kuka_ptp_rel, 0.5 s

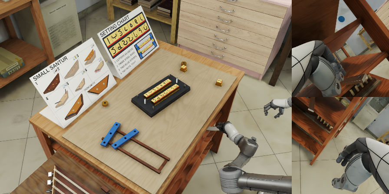R joints 32 103 -95 128 -34 -31 124, 393 -429 506, 9 1 -100, 99 8 9, 41, tips 14 23 134, 26 79 135, 7 80 135, -11 43 71. L joints 60 20 -102 91 -32 -71 117, 617 -131 514, 65 -26 -72, -67 26 -70, 0, tips 22 -48 87, 19 -51 134, 7 -47 81, -11 -43 72. Torso joints 397. Base. Camera 372 1021 1843, 41 -59 -70, -82 -57 0

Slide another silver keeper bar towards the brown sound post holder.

R: PTP_REL {A1 0.01, A2 0.05, A3 0.02, A4 -0.02, A5 -0.02, A6 0.10, A7 0.06}
L: PTP_REL {A1 -1.44, A2 13.47, A3 -2.56, A4 16.02, A5 -5.50, A6 -2.77, A7 -0.64}
